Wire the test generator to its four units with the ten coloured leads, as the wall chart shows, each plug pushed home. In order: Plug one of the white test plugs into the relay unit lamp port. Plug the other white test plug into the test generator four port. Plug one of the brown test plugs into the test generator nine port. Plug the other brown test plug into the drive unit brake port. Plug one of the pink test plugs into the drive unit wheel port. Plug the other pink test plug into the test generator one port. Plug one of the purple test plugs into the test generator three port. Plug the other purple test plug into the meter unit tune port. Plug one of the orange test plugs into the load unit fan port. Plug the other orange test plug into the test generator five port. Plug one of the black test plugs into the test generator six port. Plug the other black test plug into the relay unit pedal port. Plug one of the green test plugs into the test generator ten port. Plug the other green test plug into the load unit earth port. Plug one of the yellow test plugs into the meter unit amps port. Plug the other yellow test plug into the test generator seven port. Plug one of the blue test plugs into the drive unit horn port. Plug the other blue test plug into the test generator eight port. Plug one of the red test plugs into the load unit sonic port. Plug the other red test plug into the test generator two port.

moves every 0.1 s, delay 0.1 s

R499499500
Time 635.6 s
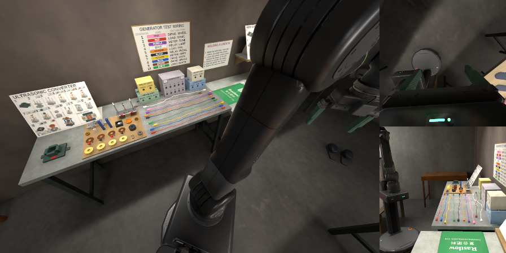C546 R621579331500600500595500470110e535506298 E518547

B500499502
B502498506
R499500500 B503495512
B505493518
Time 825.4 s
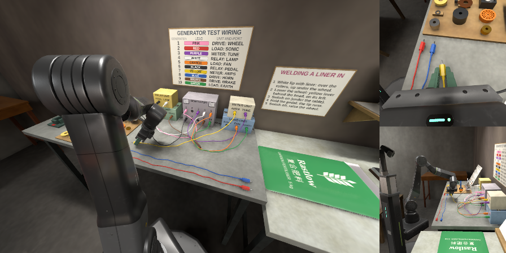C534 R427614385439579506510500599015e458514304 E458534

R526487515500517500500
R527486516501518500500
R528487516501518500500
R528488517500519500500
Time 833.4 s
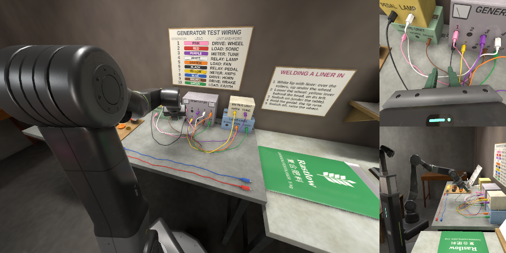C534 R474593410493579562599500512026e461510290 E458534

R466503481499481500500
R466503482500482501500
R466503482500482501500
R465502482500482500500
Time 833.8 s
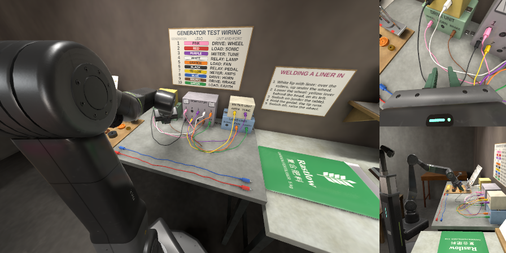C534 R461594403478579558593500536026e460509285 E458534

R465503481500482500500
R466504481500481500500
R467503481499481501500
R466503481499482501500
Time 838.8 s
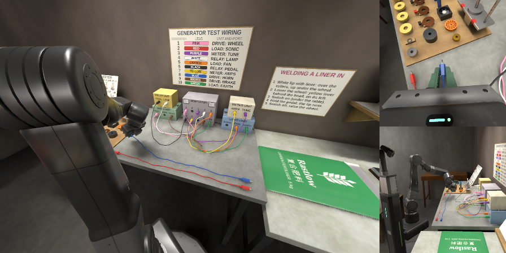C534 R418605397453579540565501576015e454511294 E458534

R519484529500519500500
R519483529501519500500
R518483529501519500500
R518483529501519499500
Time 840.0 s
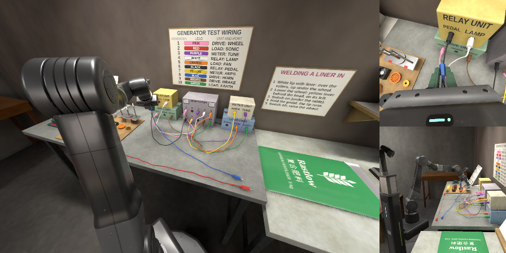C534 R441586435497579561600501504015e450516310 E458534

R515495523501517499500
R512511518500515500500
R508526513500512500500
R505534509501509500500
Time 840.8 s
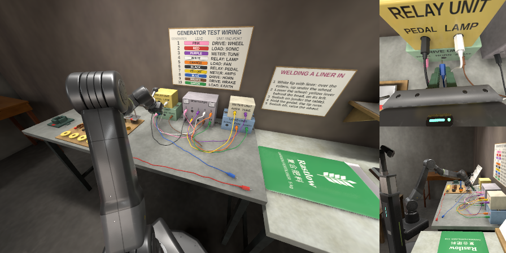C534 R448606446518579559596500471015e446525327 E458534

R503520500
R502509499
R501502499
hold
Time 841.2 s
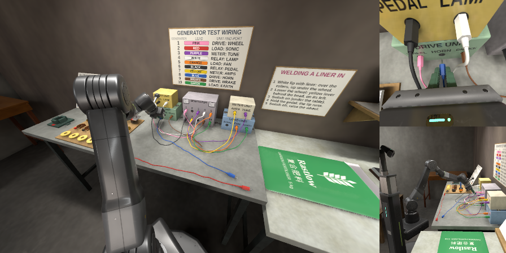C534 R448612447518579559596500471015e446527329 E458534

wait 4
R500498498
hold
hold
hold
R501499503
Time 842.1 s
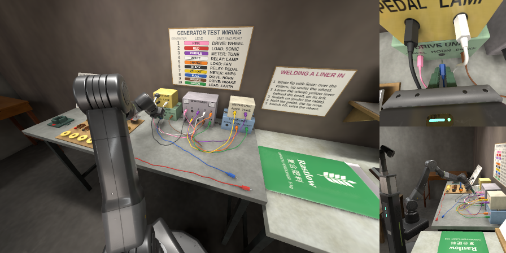C534 R448612446518579559596500471015e446526329 E458534

R503499506
R504499507
R503499506
R502499506
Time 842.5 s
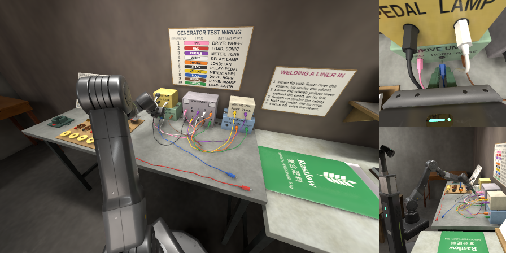C534 R450612449518579559596500471015e446528332 E458534

R502498507
R503499509
R503499509
R503499509
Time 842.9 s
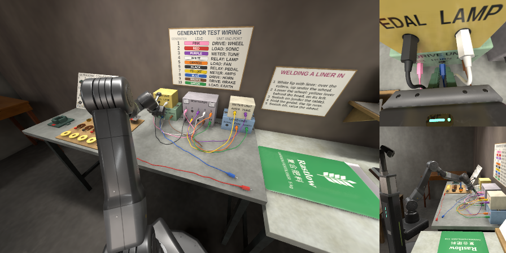C534 R450612452518579558596500471015e446530334 E458534

R503499510
hold
hold
R501499502
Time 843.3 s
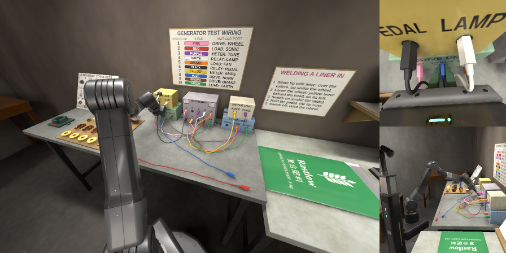C534 R451612454518580558596500471015e446530335 E458534

R500499498
R500499497
hold
R500499498
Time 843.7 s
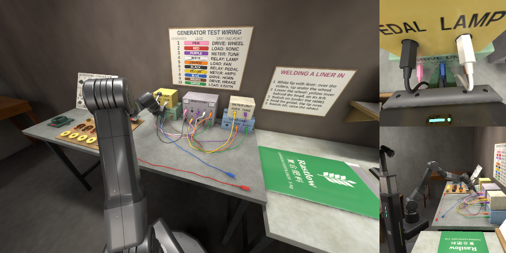C534 R451612453518579559596500471015e446530334 E458534

hold
R500499498500501500511
hold
hold
hold
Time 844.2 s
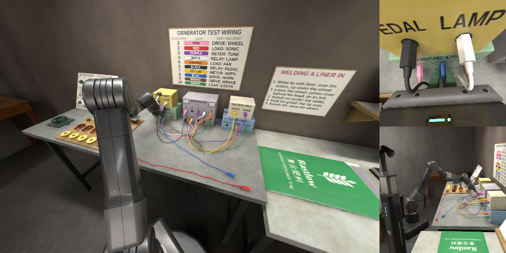C534 R451612453518579559596500470024e446530334 E458534

hold
hold
R500498498
R498491493
R496482487
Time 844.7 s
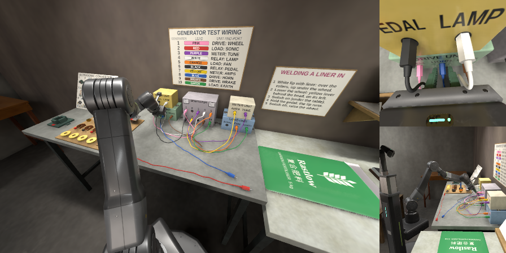C534 R450611451518579559595500470026e446529332 E458534

R493473481
R491467477
R491458479
R494453482
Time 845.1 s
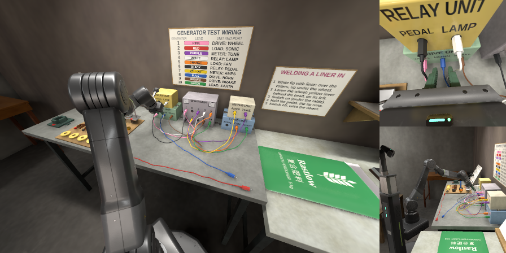C534 R447599444518579559595500470026e446522322 E458534

R501458481500503500500
R508468478500506500500
R517484474500510500500
R526497470500514500500
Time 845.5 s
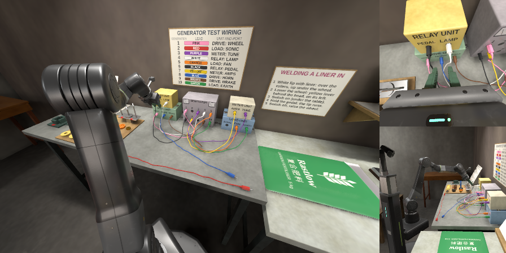C534 R449583436522579558593501464026e449517312 E458534

R531504467500517500500
R533505465499519500500
R533506465499519500500
R533506465500519499500
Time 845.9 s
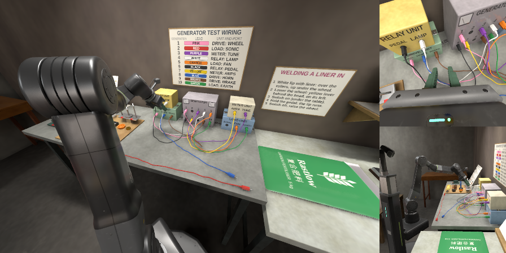C534 R464585420537579548579500439026e452514304 E458534

R533505465500519499500
R532505465500518500500
R532505465500518500500
R532506464500519500500
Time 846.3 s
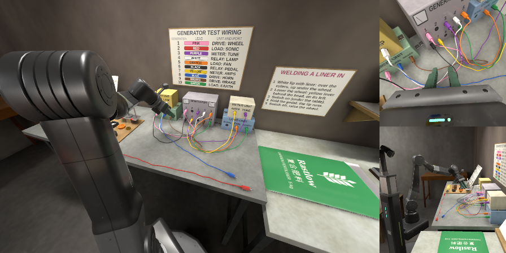C534 R477588407548579538562500421026e455512297 E458534

R532506465499519500500
R532505465499518500500
R532505465500518499500
R532506465500519499500
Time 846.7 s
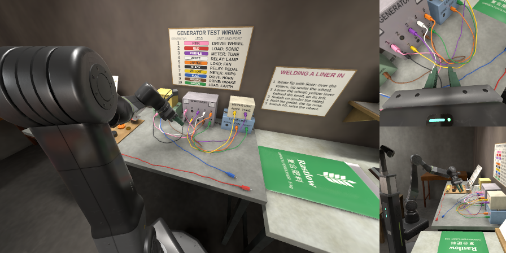C534 R491590392557579523538500407026e458510293 E458534

R532506465500519500500
R532506465499519500500
R531505464499519500500
R531505465500518500500
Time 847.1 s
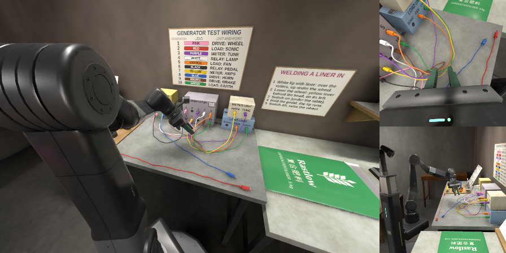C534 R506593377561579506510500400026e461510290 E458534

R531505465500518499500
R531506465500518499500
R531506465500519500500
R531505465500519500500
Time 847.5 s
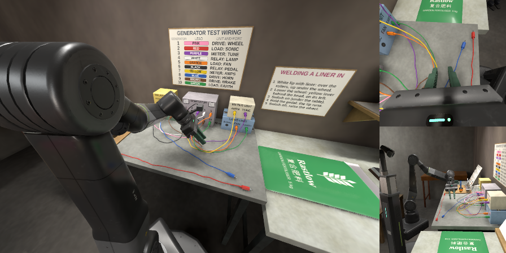C534 R520596361560579489482500402026e463510288 E458534

R530506465499518500500
R530507465499518500500
R529512468500516499500
R526517473500513499500
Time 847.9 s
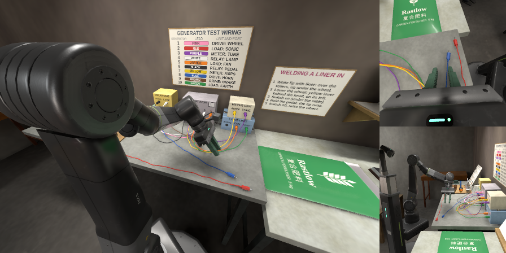C534 R534599346555579473456500410026e467510290 E458534

R519519482500508500500
R511517490
R504509496500501499500
hold
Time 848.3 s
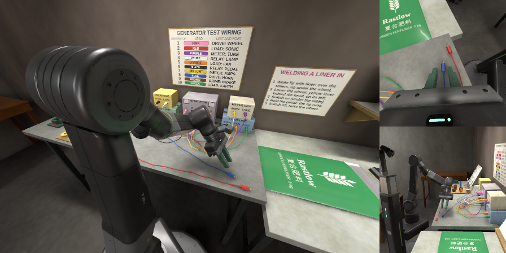C534 R541607339552579467447500415026e470511294 E458534

hold
hold
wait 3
R498500500
hold
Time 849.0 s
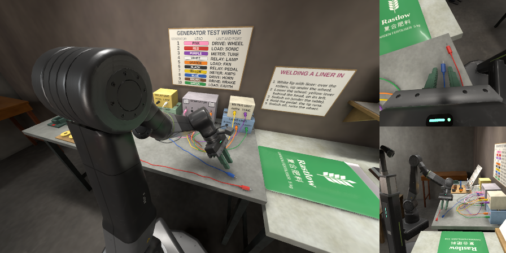C534 R541607340552579467447500415026e470511294 E458534

hold
hold
R503507497
R507515494
R508521494
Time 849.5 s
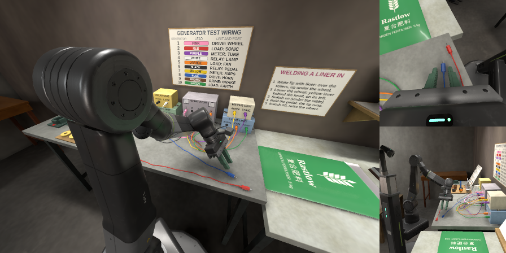C534 R542609339552579467447500415026e471512295 E458534

R506523495
R502521497
R500515499500500500500
R499508500
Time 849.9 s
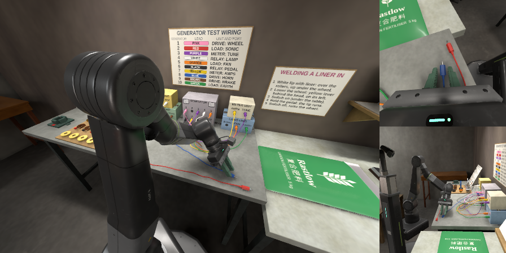C534 R544619337552579467446500416026e474513301 E458534

hold
R499500499
R499500499500500500474
hold
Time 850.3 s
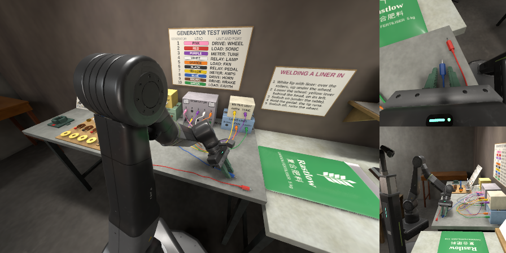C534 R544620337552579467446500416026e474513301 E458534

hold
hold
R499498500
R498490502500499500500
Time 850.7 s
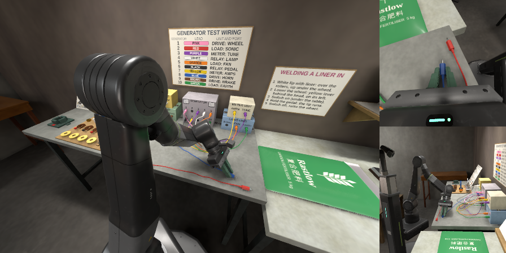C534 R544620337552579467446500416015e474513301 E458534

R497483506500496500500
R493483514500492500500
R488487523500488500500
R485487530500484500500
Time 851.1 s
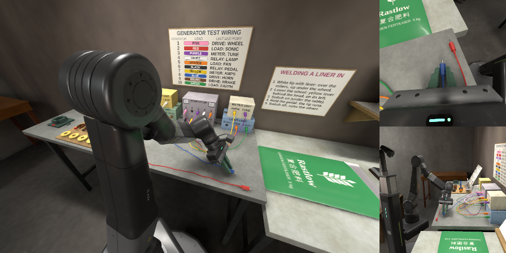C534 R541613344555579473456500410015e471512298 E458534

R483486533500482500500
R482486534501481500500
R483487535501481500500
R483487535500481500500
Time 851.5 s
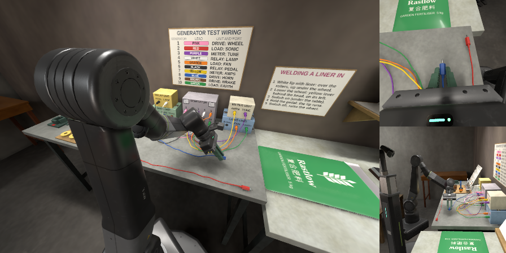C534 R535608357560579487480500402015e467511295 E458534

R483487535500481500500
R482487534501481500500
R482488535501480500500
R482489535500480500500
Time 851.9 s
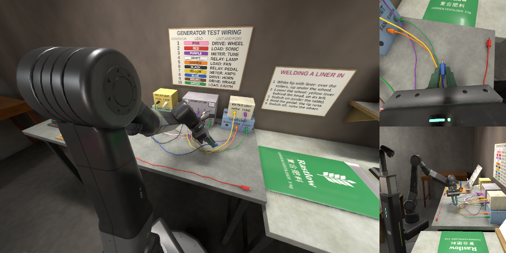C534 R527603372562579505509500400015e465511295 E458534

R482489535500481500500
R482489534500481500500
R482489534500481500500
R482490534501481501500
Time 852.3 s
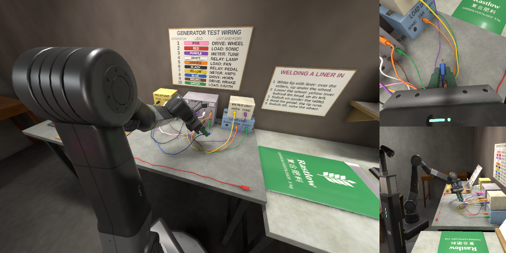C534 R518598390557579524541499409015e464511296 E458534

R482490535501481501500
R482490535500481500500
R481491534500481500500
R482492534501481500500
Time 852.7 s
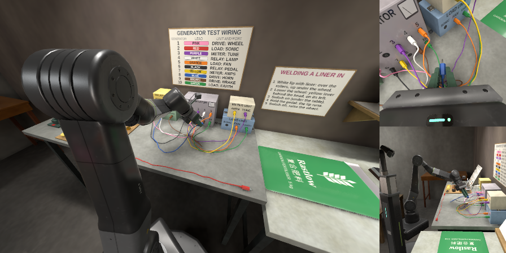C534 R511594403548579538562499422015e463512300 E458534

R482491534501481500500
R481493534500481500500
R482497533500481500500
R487509529501481500500
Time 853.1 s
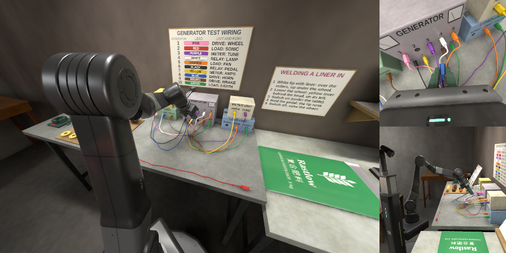C534 R503591419535579550582499443015e463514306 E458534

R493522523501481500500
R499531517500484500500
R503533511500488500500
R510528503500492501500
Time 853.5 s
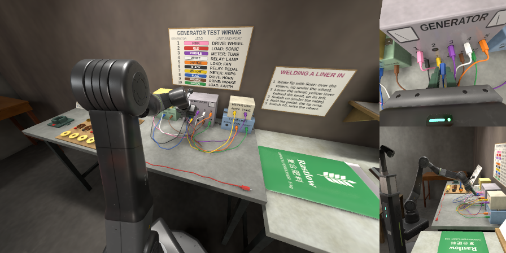C534 R501604429520579558595499467015e465518315 E458534

R516520497
R517514496500499500500
R515511496
R509505497
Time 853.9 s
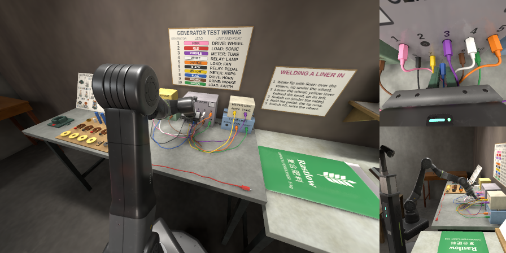C534 R507611428518579559596500471015e469520319 E458534

hold
hold
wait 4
R501499498
hold
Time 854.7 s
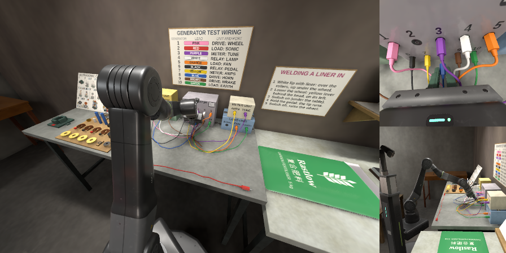C534 R509612428518579559596500471015e469520319 E458534

hold
hold
R501500502
R502500506500499500500
R502500507
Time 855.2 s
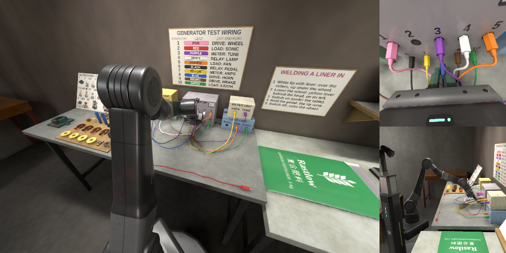C534 R509612429518579558596500471015e469520320 E458534

R502499506
R502499506
R503499508
R503499510
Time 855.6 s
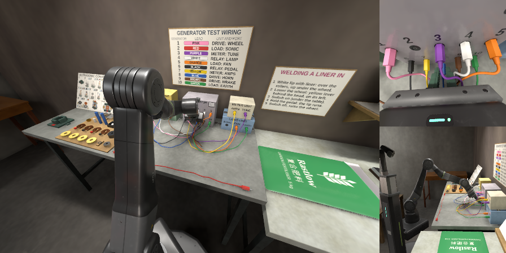C534 R510612432517579558596500472015e470521322 E458534

R503500510
R503499509
R503500510
hold
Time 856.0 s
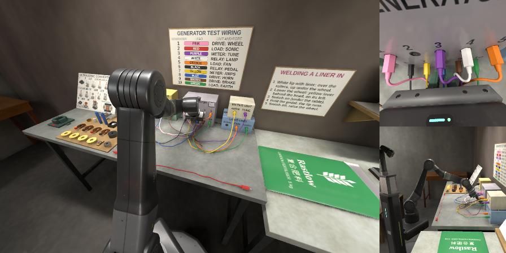C534 R511612434517580558596500471015e471523325 E458534

hold
R501499502
R499500498
hold
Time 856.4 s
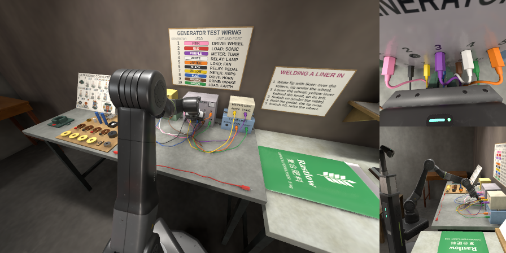C534 R511612434518579559596500471015e470522324 E458534

R499499498
R499499498500500500500
hold
hold
R500499498500500500511
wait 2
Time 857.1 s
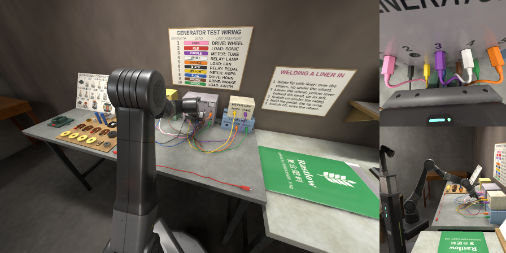C534 R511612434518578559596500471015e470522323 E458534

hold
hold
hold
R500498499
R498492493
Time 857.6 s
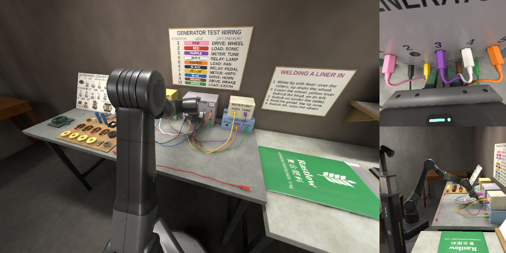C534 R511612434518579559596500471025e470522323 E458534

R494484488
R484479487
R474478488
R474472486
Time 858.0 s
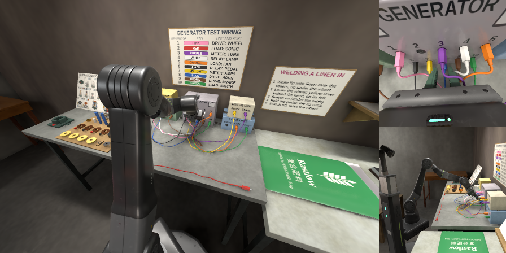C534 R505604429518579559596500471026e467518315 E458534

R482466481
R494470475500504500500
R503478471500508500500
R511490467499512500500
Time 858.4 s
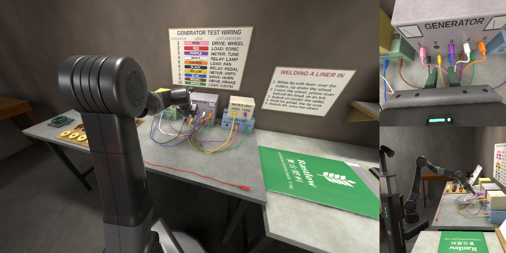C534 R501593420520578559594500467026e464513302 E458534

R517499464499516500500
R519503462500518500500
R520503460500518500500
R520503459500519500500
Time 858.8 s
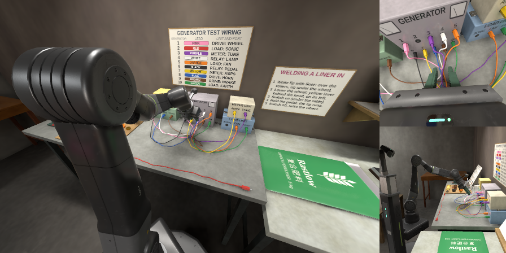C534 R508592405533579552584500446026e464510292 E458534

R520503460500519500500
R519503460500518500500
R520503460500518500500
R520503459500519499500
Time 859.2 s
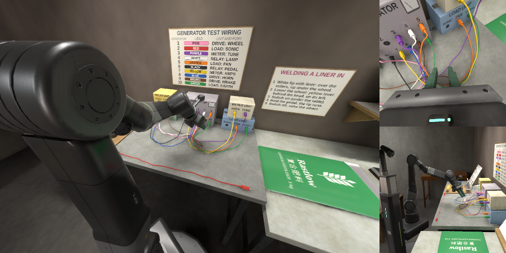C534 R517594387546579541566501425026e463509284 E458534

R519504460499519499500
R519503460499519500500
R519503460500519500500
R519503459500518500500
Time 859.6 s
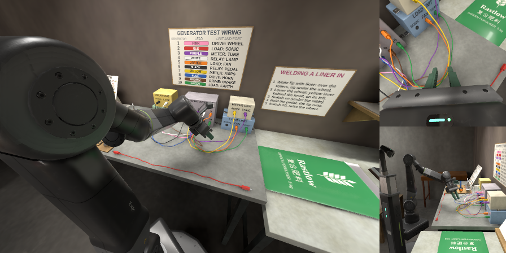C534 R526595370556579526542500409026e462509278 E458534

R519504459500518500500
R519503460499519500500
R518503461499519499500
R518503460500519499500
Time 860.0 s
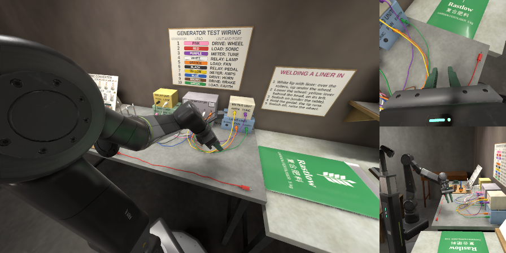C534 R536597350561579507511500401026e462509275 E458534

R519503459500519500500
R519503460499518500500
R518505461499518500500
R518510465500516500500
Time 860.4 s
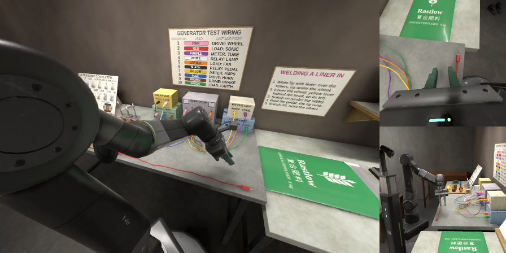C534 R544599335561579492487500401026e462508274 E458534

R517515471500513500500
R513517482499508499500
R509516492
R504510497
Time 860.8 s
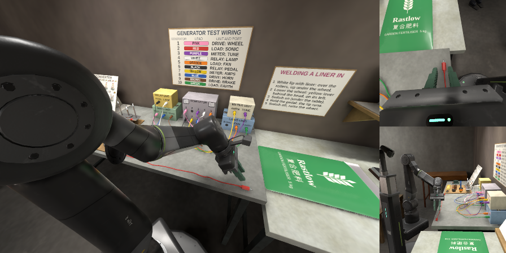C534 R551606324559579482471500404026e465509279 E458534

R500503499500500500500
hold
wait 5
R499500501
hold
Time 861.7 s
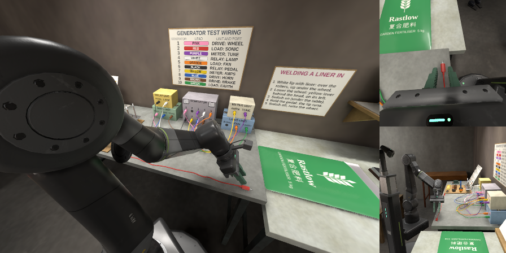C534 R551607324559579482471500404026e466509280 E458534

hold
hold
R504507498
R509515497
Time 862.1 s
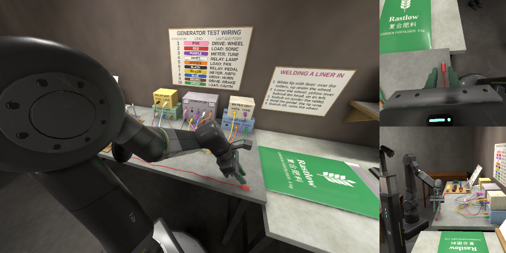C534 R552608324559579482471500404026e467509281 E458534

R509521497
R506523498
R503521499
R501516500
